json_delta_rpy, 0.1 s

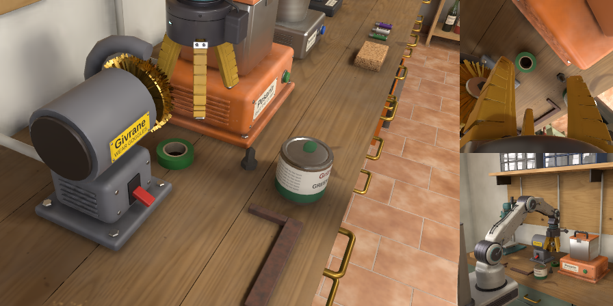R 586 -1 126, -1 0 -100, -48 -88 0, 92. Camera 323 499 460, 30 -73 -61, -90 -43 7

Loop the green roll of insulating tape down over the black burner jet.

{"arm": {"position": {"x": -0.6, "y": 0.4, "z": -1.3}}}
